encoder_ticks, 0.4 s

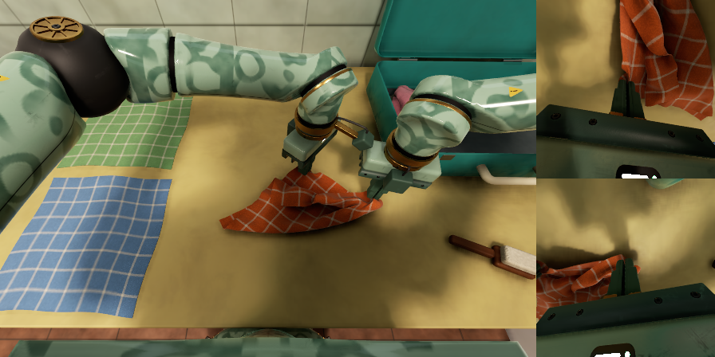R joints 120 49 -124 126 -116 78 67, 418 -214 821, 0 0 -100, -24 -97 -1, 2. L joints 103 -3 -102 80 -116 92 103, 478 -79 821, 0 -1 -100, -75 66 0, 2. Torso joints 222. Base. Head 0 58. Camera 187 0 1241, 53 0 -85, 0 -100 0
3409,2607,638,3487,725,2938,2808,2,3216,2017,885,2958,728,3100,3225,2,222,0,0,2048,2049,2707

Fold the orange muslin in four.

3450,2611,673,3487,767,2995,2848,0,3258,2035,907,2979,747,3136,3239,0,222,0,0,2048,2049,2707
